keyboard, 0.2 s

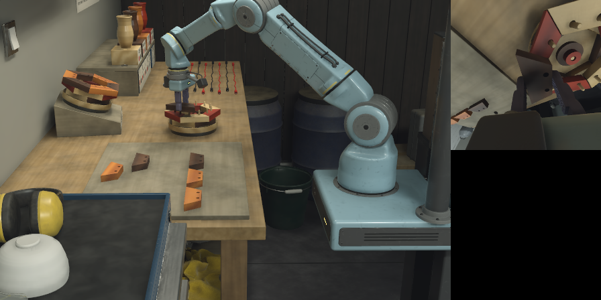R -143 501 1782, 1 100 0, 39 -1 92, 37. Camera 603, 0 34 94, 100 0 0

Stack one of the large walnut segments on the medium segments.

> f5 x37
